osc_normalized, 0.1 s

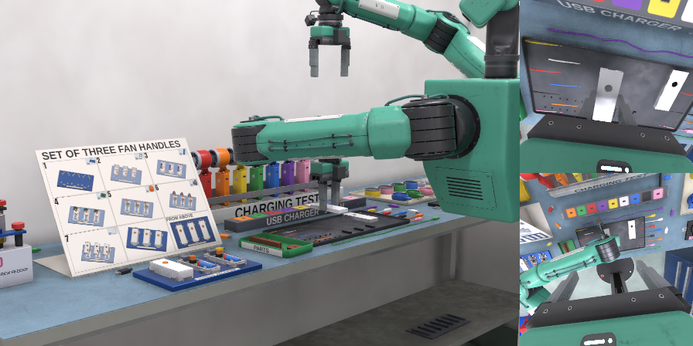R 536 35 1235, 0 0 -100, 0 -100 0, 110. L 536 30 871, 1 0 -100, 0 -100 0, 37. Base. Camera -766 1495 1255, 73 -67 -15, -68 -73 0

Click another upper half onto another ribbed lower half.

[0.000, 0.000, 0.000, 0.000, 0.000, 0.000, -1.00, -0.027, 0.145, -0.001, 0.000, 0.000, 0.000, 0.99, 0.000, 0.000, 0.000]
